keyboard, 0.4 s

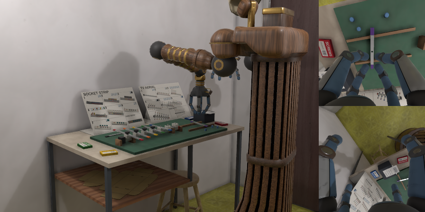R 516 255 2757, 0 100 0, -54 0 -84, 195, tips 0 -110 179, 109 0 179, 0 109 179, -109 0 179. L 274 453 2364, 0 100 0, -22 0 -98, 30, tips 0 25 179, 25 0 179, 0 -25 179, -25 0 179. Base. Camera 573, 0 17 98, 100 0 0

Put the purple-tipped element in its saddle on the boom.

L> f14
